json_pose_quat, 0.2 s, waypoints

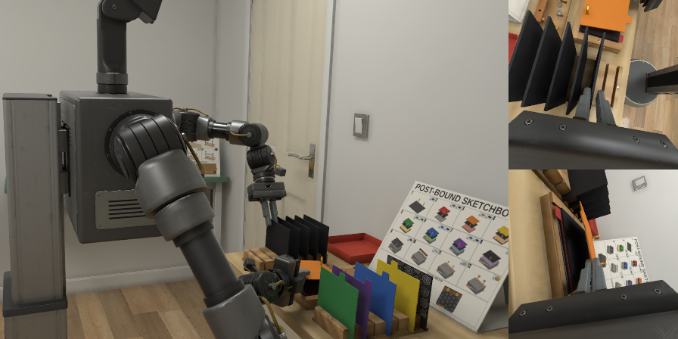R 508 -59 61, 86 48 -13, 15 0 99, 1. L 562 238 115, -2 -50 -87, -100 2 2, 12. Base. Camera -143 -1144 544, 41 89 -17, 91 -41 3
{"right": {"position": [0.508, -0.059, 0.061], "rotation": [0.313, 0.402, 0.635, 0.580], "gripper": 0.001}, "left": {"position": [0.562, 0.238, 0.115], "rotation": [0.190, 0.678, -0.687, 0.176], "gripper": 0.012}, "base": [0.000, 0.000, 0.000]}

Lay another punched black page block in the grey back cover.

{"right": {"position": [0.509, -0.058, 0.047], "rotation": [0.310, 0.406, 0.636, 0.579], "gripper": 0.000}, "left": {"rotation": [0.189, 0.679, -0.687, 0.177], "gripper": 0.000}}
